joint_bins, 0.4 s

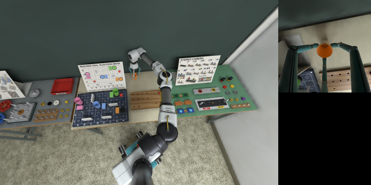R joints 86 47 -85 47 -94 87 -20, 677 -429 69, 0 0 -100, -94 -34 0, 48, tips 0 -31 199, 27 15 199, -26 15 199. Torso joints 345. Base. Head -36 62. Camera 66 -48 1031, 37 -27 -89, -59 -81 0

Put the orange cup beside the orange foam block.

131 129 128 129 128 131 129 47 128 130 127 126 126 127 130 128 127 128 128 128 128 128 128
